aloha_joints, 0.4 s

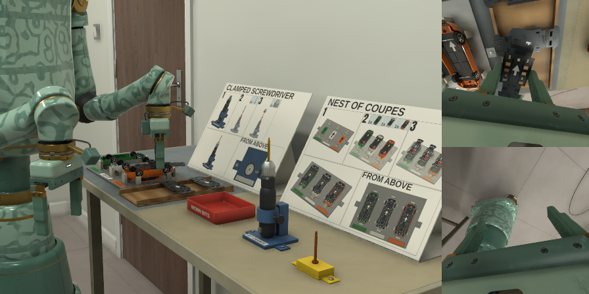R joints -4 -1 8 116 55 -141 47, 309 -279 67, -1 0 -100, 0 -100 0, 110. L joints 5 5 -19 112 65 -147 105, 339 165 85, 0 0 -100, 43 -90 0, 49. Torso joints 440. Base. Camera 875 -1180 406, -26 95 -19, 96 26 0
[0.089, 0.085, -0.325, 1.955, 1.133, -2.567, 1.839, 0.44, -0.064, -0.019, 0.138, 2.024, 0.959, -2.469, 0.821, 1.00, 0.440, 0.000, 0.000, 0.000]

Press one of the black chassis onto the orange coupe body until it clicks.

[0.075, 0.036, -0.187, 1.947, 1.070, -2.561, 2.022, 0.40, -0.064, -0.019, 0.139, 2.023, 0.960, -2.468, 0.820, 1.00, 0.440, 0.000, 0.000, 0.000]
